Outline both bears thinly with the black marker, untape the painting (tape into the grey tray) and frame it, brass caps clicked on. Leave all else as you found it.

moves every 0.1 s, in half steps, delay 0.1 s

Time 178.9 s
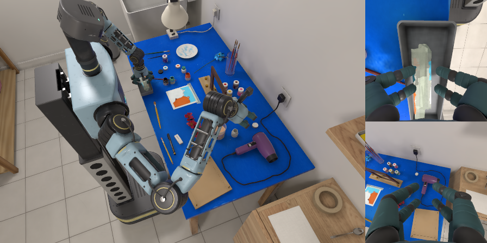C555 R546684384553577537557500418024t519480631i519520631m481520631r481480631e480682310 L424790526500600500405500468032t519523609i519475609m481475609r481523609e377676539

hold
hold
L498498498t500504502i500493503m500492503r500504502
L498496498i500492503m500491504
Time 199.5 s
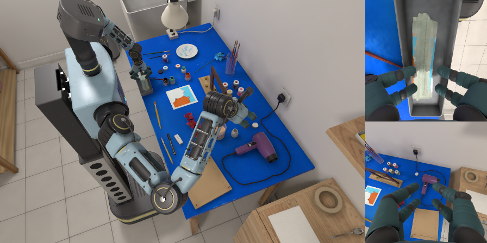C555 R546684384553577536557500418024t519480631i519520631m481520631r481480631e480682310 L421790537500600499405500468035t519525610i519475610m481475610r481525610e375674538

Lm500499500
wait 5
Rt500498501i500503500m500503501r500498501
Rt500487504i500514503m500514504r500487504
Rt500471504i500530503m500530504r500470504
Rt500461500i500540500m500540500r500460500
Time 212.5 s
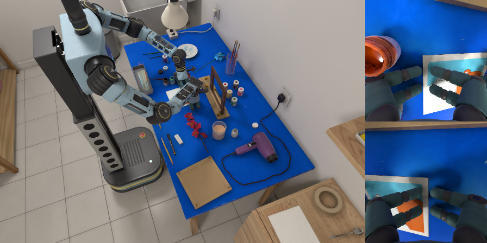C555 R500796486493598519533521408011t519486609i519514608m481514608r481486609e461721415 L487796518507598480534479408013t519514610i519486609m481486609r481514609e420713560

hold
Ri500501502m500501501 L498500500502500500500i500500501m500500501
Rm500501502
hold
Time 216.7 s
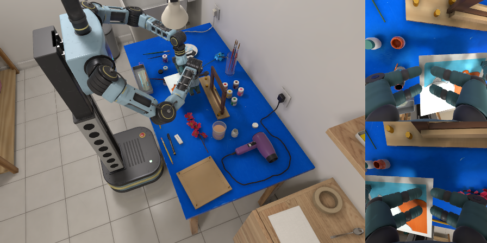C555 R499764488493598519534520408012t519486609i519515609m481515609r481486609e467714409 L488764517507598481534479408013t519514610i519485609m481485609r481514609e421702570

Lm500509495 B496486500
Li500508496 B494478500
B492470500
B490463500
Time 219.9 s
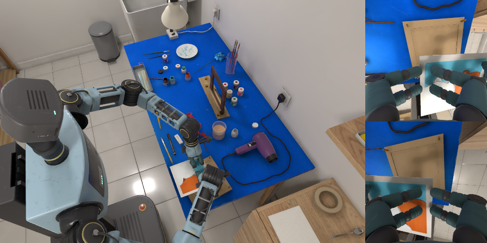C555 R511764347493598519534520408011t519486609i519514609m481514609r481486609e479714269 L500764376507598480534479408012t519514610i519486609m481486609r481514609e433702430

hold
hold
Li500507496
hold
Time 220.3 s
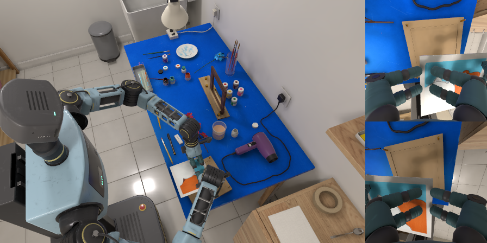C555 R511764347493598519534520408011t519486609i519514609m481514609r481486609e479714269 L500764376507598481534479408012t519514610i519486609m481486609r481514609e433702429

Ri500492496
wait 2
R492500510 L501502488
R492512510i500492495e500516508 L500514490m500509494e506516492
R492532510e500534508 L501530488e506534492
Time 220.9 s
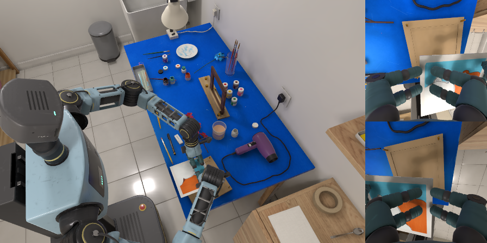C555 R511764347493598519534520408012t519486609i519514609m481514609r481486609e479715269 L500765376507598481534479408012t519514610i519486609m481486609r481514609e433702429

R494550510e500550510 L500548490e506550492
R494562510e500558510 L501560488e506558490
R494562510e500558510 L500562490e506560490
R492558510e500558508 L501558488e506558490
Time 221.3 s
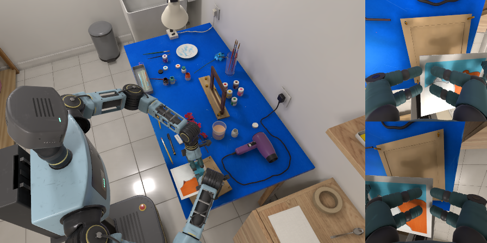C555 R511774347493598519534520408012t519486609i519514609m481514609r481486609e478723269 L500774376507598481534480408012t519514610i519486609m481486609r481514609e433711429

R492548510e502554508 L500548490e506554492
R492532510m500491494e504546508 L501534488e506546494
hold
Li500506497
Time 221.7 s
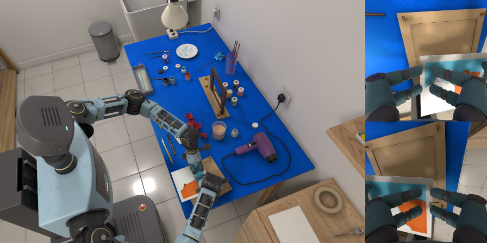C555 R511781347493598519534520408012t519486609i519514609m481514609r481486609e478731269 L500781376507598481534479408012t519514610i519486609m481486609r481514609e433719429

Lm500509495
Ri500492494
hold
hold
R505498516502496500500 L510498492500498500500
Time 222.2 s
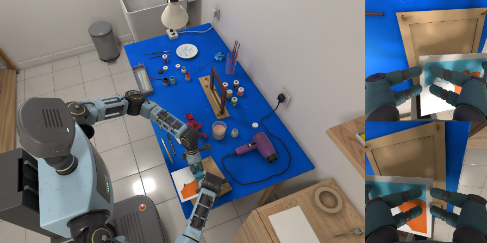C555 R511781347493598519534520408011t519486609i519514609m481514609r481486609e478731269 L500781376507598481534479408013t519514610i519486609m481486610r481514609e433719429

R519498521502494500500m500492494 L522498497500494500500i500507496m500510494
R537498528502490500500 L536498504500490500500
R549500532502486500500 L546498506500488498500
R556504537500484500500m500492495 L550502508500486498500
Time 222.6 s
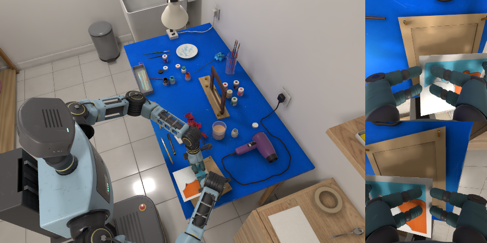C555 R516781348492598519537521409011t519486609i519513608m481514608r481486609e480730274 L503781377507598481538480410013t519514610i519486609m481486610r481514609e435719427

R556508537500484498500i500493496 L550506506500486498500m500510493
R543516530 L540514504498488498500
R525520523502492498500 L528520497
R509516516502496498500m500492496 L516516495i500507495
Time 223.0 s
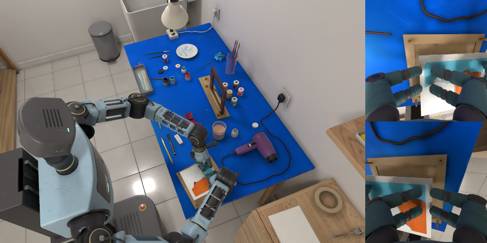C555 R525783352490598518544520412011t519486609i519513608m481514608r481486609e483726283 L510783380509598482544480413013t519514610i519486609m481486609r481514609e437719423

Ri500493497
Rm500493496
Ri500494497
hold
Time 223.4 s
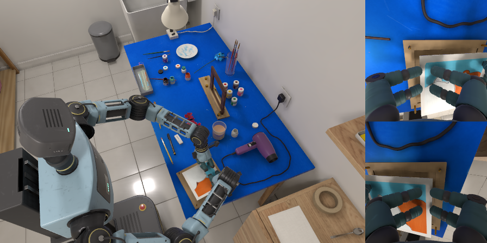C555 R527785353491598518545520413011t519486609i519514609m481514609r481486609e483726284 L512785381509598481545479413012t519514610i519486609m481486609r481514609e437719423

R492498510m500492496
hold
L501496488
Li500506497
L501496488500500500500
hold
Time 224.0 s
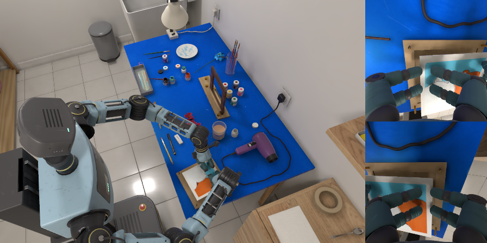C555 R527785353491598518545520413012t519486609i519514609m481514609r481486609e483726284 L512785381509598482545479413012t519514610i519487608m481486609r481514609e437719423

hold
R491508514 L500508492m500508495
R489520516 L500520494i500505498
R489530516m500492495 L500530494
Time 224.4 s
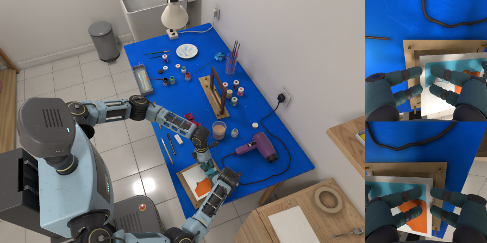C555 R527786353491598518545520413012t519486609i519514609m481514609r481486609e482727284 L511787381509598482545480413012t519514610i519486609m481486609r481514609e437720422

R491532512 L500534490
R491530512i500493495 L500532490
R492526510 L503526488
R492516510 L503516488
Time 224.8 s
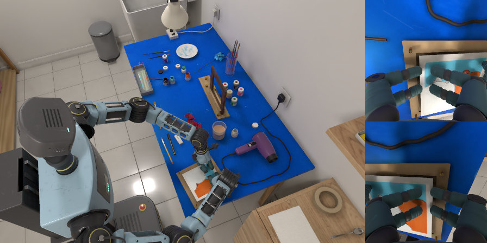C555 R527792354490598518545520413012t519486609i519514609m481514609r481486609e481728286 L511792381509598482545480413012t519514610i519486609m481486609r481514609e437722420

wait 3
R492500510 L500498490
R492502510 L500500490
Ri500493495
Rm500492495 L503500488
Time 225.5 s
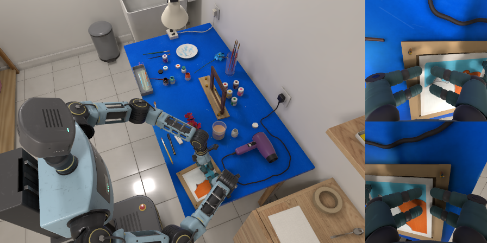C555 R526793354491598518545520413011t519486609i519514608m481514608r481486609e481728287 L511794381509598482545480413012t519514610i519486609m481486609r481514609e437722420

hold
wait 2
R496500506i500494497m500492496 L498498494
R498500500 L496498500
R498498498 L496498502
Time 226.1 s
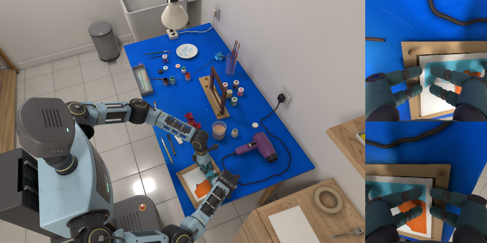C555 R527793353491598518545520413010t519486609i519513608m481513608r481486609e481728287 L511794381509598482545480413012t519514610i519486609m481486609r481514609e437723420

R498496496m500494497 L496496502
R498492498i500497499m500495498 L496492500i500503499m500506496
R498486498i500499499m500497499 L496486500
R498474500i500499500 L496476502i500501500m500503498e504486510
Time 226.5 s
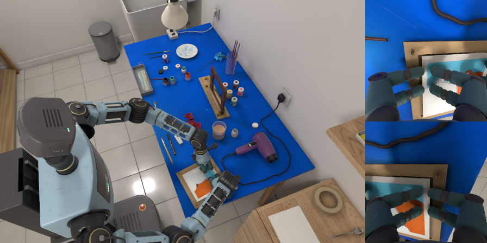C555 R527793353491598518545521413007t519486609i519509607m481510607r481486609e481728286 L511793382509598481545479413009t519514610i519490607m481490607r481514609e436723421

R498462498i500501501m500499500 L498462502t500499499i500499500
R500446498i500503501m500500501 L496446504i500497501m500500499
R500438494i500504502m500501500 L496438504i500496501m500499500
R500450494i500504502m500503501 L496452504i500497502m500497502
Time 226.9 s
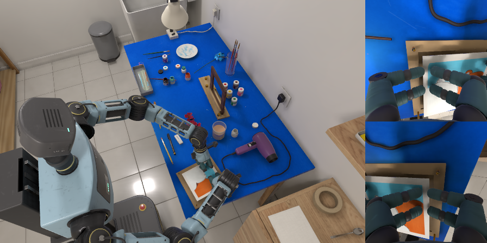C555 R527787352491598519545521413008t519486609i519511607m481509607r481486609e482727283 L510787382510598481545479413009t519514609i519489608m481491606r481514609e436719425

Rm500504501 L498472502m500495503
hold
L498496500i500499500
R498498500
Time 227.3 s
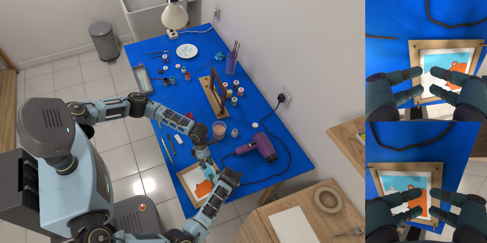C555 R527782352491598519545521413011t519486609i519514609m481513608r481486609e483726283 L510782383509598481545479413011t519514609i519487609m481487608r481514609e436718426

Rm500501501
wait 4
Lt500502503i500498503m500498503r500502503
Lt500513514i500488514m500487514r500513514
Lt500530522i500469522m500468522r500532522
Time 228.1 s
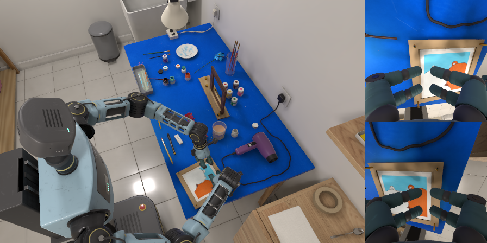C555 R527782352491598519545521413011t519486609i519514609m481514609r481486609e483726283 L510782383509598481545479413018t519517613i519483613m481484613r481517613e436718426

Lt500542519i500456519m500455519r500544519
Lt500536509i500460510m500460510r500540510
Li500476502m500477502r500523502
Lr500510500
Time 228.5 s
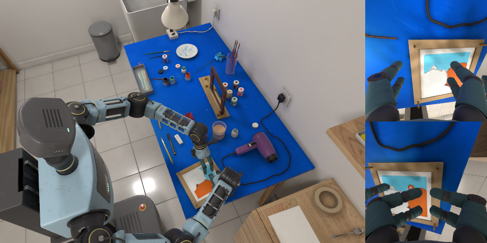C555 R527782352491598519545521413011t519486609i519514609m481514609r481486609e483726283 L510782383509598481545479413105t519560632i519439632m481439632r481560632e436718426

Lt500506499i500494499m500495499r500506499
hold
Rt500498503i500502503m500502503r500498503
Rt500488514i500513514m500513514r500488514 Li500499500m500498500r500501500
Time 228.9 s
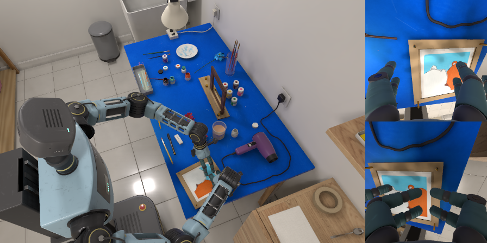C555 R527782352491598519545521413012t519486610i519514610m481514610r481485609e483726283 L510782383509598481545479413112t518566631i519434631m481435631r481566631e436718426

Rt500470522i500532522m500532522r500469522
Rt500458518i500544519m500544519r500456519
Rt500463509i500540510m500540510r500460510
Ri500523502m500523502r500476502
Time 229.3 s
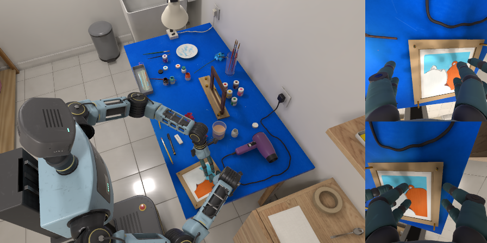C555 R527782352491598519545521413092t519445632i519553632m481553632r481447632e483726283 L510782383509598481545479413112t518567631i519434631m481434631r481566631e436718426

Rt500489499i500513499m500513499r500487499
Rt500493498
Rt500493498r500494498
R498482502r500494498e508488500 L500494508506504496500t500489499i500512500m500512500r500490499
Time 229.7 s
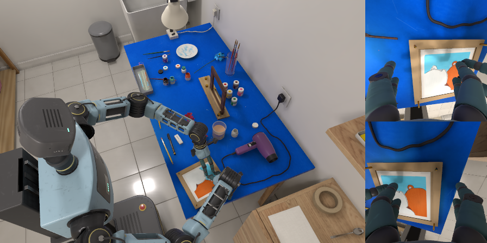C555 R528782352491598518545520413112t519437632i519566631m481566631r481437632e483726283 L510782383509598481545479413112t518565632i519434631m481434631r481565632e436718426

R498452502t500494498r500494498 L503482528518512491500r500490499
R498426502r500494498 L504470548531520487500t500490499i500511500m500511500r500490499
R496418500t500501500r500499500 L503462560537524486500t500489499i500510499m500511499r500490499
R496420498r500502501 L503460564539526484500t500488500i500511500m500511500r500489500
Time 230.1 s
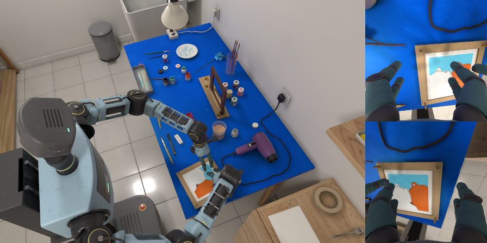C555 R528773352491598519545521413112t519432630i519566631m481567631r481431630e485723281 L511779389514599493536489407089t519551631i519447631m481447631r481553631e436715429

R498428498 L503462564539526484500t500487500i500511500m500511500r500488500
R498442500 L505462564539526484500t500494500i500512500m500512500r500488500
R498466500r500501500 L505460562537526484500t500494500i500509500m500505500r500495500
L505460564537524484500i500504500m500505500r500495500e489468528
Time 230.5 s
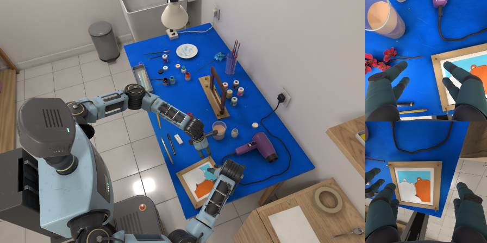C555 R527763352491598519545521413112t519434631i519566631m481567631r481434631e487720281 L512772401524596512521507403064t519540631i519460631m481460631r481540631e434711433

L505460564539524484500t500499500m500501500r500498500
L503462564539526484500t500491499i500513498m500515498r500485498
L503462564539526484500t500499500i500502500m500502500r500498500
L503462564539526484500t500492499i500513498m500513498r500487498
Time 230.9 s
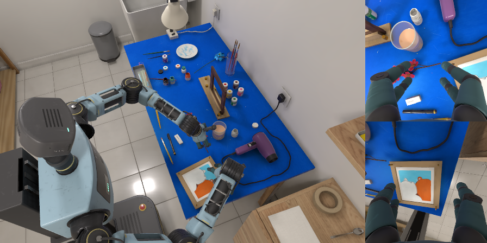C555 R527763352491598519545521413112t519434631i519566631m481567631r481434631e487720281 L514766412536589527509526404051t519534630i519467631m481467631r481532631e431706439

L503464564539524484500t500504501i500496501m500496501r500505501
L503464564539524484500i500496500m500496500
L503464564539524484500r500507501
L505462566539526484500e469478529
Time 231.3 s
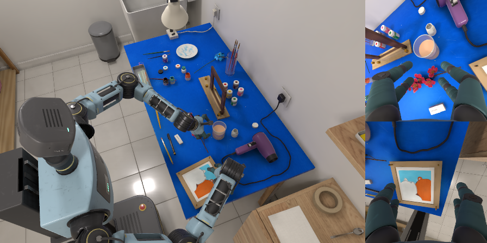C555 R527763352491598519545521413112t519434631i519566631m481567631r481434631e487720281 L515760423548578540499546411056t519537631i519465631m481465631r481536631e426703443

L503462566539526484500m500498500
L503462566537526484500
L503464566537524484500
L503464566539524484500
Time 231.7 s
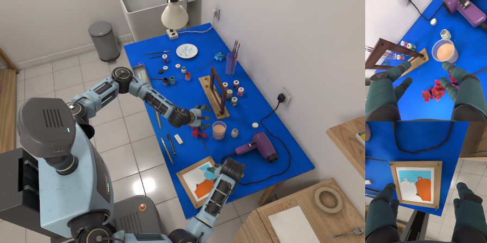C555 R527763352491598519545521413112t519434631i519566631m481567631r481434631e487720281 L516754434561563547492564424058t519537631i519463631m481463631r481537631e419700448

R498498498 L503464566539526484500
L503464564539526484500
L503464566539526484500
L505464566539526484500e457490518
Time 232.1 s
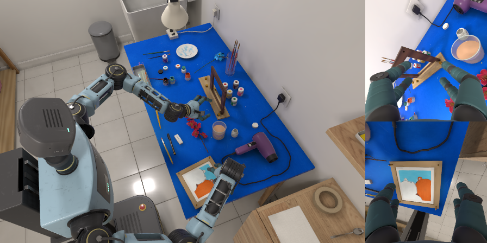C555 R527763352491598518545521413112t519434631i519566631m481567631r481434631e487720281 L517747445574547549488580441058t519537631i519463631m481463631r481537631e412699452

L505464566539526484500e459488516
L505462566539526484500
L503462566537526484500
L503462566537526482500
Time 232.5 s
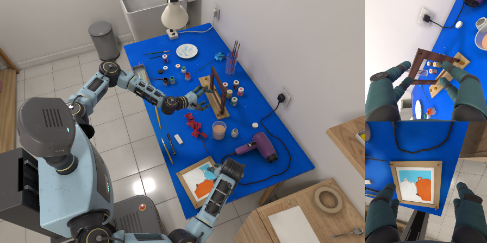C555 R527763352491598518545521413112t519434631i519566631m481567631r481434631e487720281 L519741456584529546489592462058t519537631i519463631m481463631r481537631e405697455

L503464568537526482500
L505464566539526482500
L505464566539524484500
L503466560537524486500
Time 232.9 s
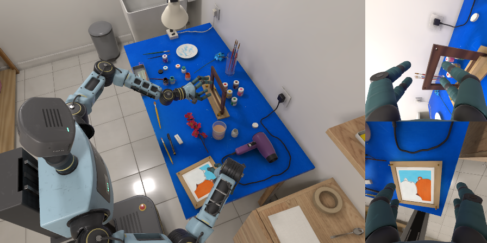C555 R527763352491598518545521413112t519434631i519566631m481567631r481434631e487720281 L520735468592511537495598484058t519537631i519463631m481463631r481537631e399698456

L502468556533520487500
L500476542525516489500
hold
hold
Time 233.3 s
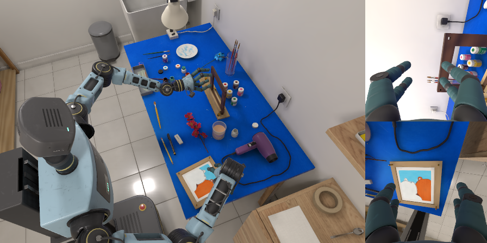C555 R527763352491598518545521413112t519434631i519566631m481567631r481434631e487720281 L521731476596500528500600499058t519537631i519463631m481463631r481537631e397700456

hold
L500496498502500500500
hold
hold
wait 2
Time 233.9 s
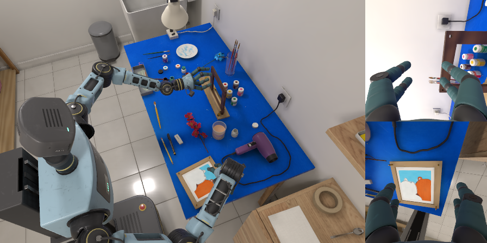C555 R527763352491598518545521413112t519434631i519566631m481567631r481434631e487720281 L521731476596500528500600500058t519537631i519463631m481463631r481537631e397700456

L498496496
R498500496 L498496494
hold
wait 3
R498508498e502506502 L498508498e506504500
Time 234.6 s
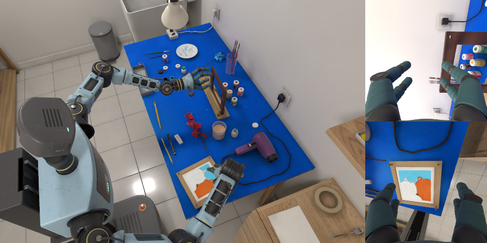C555 R527763352491598518545521413112t519434631i519566631m481567631r481434631e487720281 L521730476596500528500600500058t519537631i519463631m481463631r481537631e397700456

R498524498e502522502 L498524498e506522500
R498544498e502540502 L498544496e508540498
R500560498e500552504 L500558496e508556498
R500564498e500556504 L500562498e508560498
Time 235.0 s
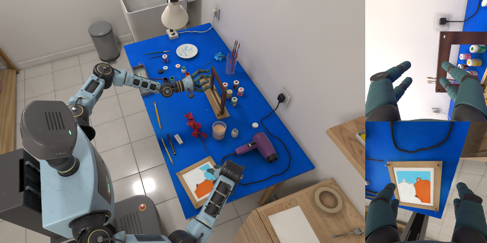C555 R527769352491598518545521413112t519434631i519566631m481567631r481434631e487725280 L521737475596500528500600500058t519537631i519463631m481463631r481537631e398704456

R498562498e500558504 L500560498e506560498
R498552496e500556502 L498550498e502556500
R498536496e502546502 L498534496e500546500
hold
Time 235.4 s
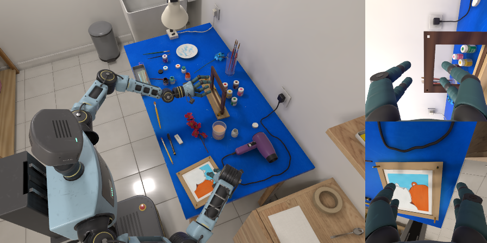C555 R527778352491598518545521413112t519434631i519566631m481567631r481434631e487735280 L521746476596500528500600500058t519537631i519463631m481463631r481537631e398714456

hold
hold
R498500498
L498500498
hold
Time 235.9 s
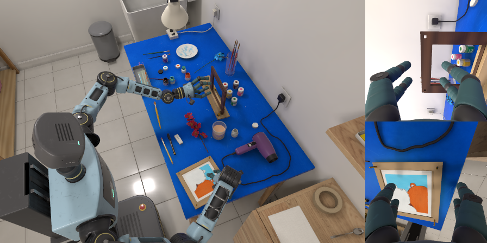C555 R527779352491598518545521413112t519434631i519566631m481567631r481434631e487736280 L521747475596500528500600500058t519537631i519463631m481463631r481537631e398715456

hold
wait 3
L518498501
L538498506
L552498508
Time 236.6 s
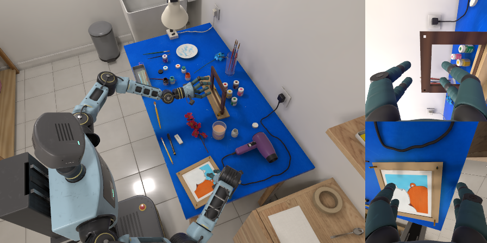C555 R527779352491598518545521413112t519434631i519566631m481567631r481434631e487736280 L522747476596500528500600500058t519537631i519463631m481463631r481537631e400716456

L554498510t500495499i500505500m500505500r500495499
L546498510
L534496508t500495500i500505500m500505500r500495500
L520498505t500496500i500507500m500507500r500493500
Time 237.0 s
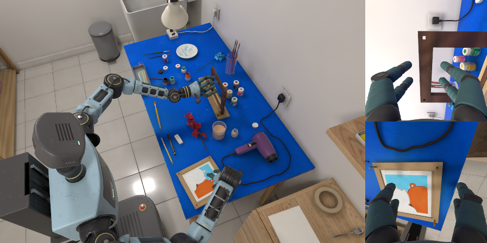C555 R527779352491598518545521413112t519434631i519566631m481567631r481434631e487736280 L531747478596500528500600500050t519533631i519467631m481467631r481533631e408718453

Lt500486497i500522495m500522495r500478495
L502498498t500494499i500509499m500509499r500491499
Lt500503501i500495501m500496501r500505501
hold
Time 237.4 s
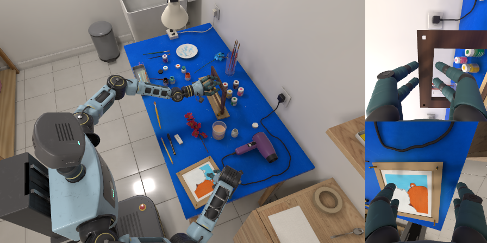C555 R527779352491598518545521413112t519434631i519566631m481567631r481434631e487736280 L533747479596500528500600500028t519524629i519480629m481480629r481520629e409718453

hold
hold
Lm500498500
hold
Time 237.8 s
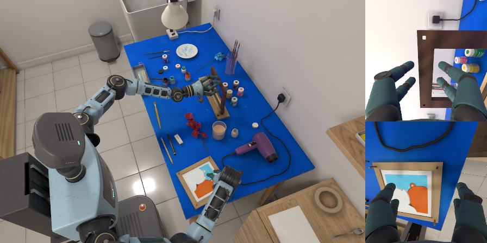C555 R527779352491598518545521413112t519434631i519566631m481567631r481434631e487736280 L533747479596500528500600500046t519531631i519469631m481469631r481531631e409718453

hold
L506498500500498500500t500496499i500506499m500506499r500495499
L514498503t500487497i500519495m500519495r500481495
L520496503t500494499i500509498m500509498r500491498
L520496503t500501501i500497501m500497501r500502501
L514496501
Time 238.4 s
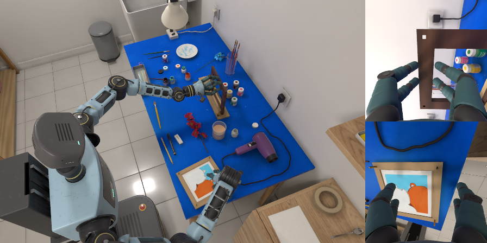C555 R527779352491598518545521413112t519434631i519566631m481567631r481434631e487736280 L535747479596500529500600500026t519523630i519480629m481481629r481520629e412719451

Lt500504501
hold
Lt500495500i500505500m500505500r500495500
hold
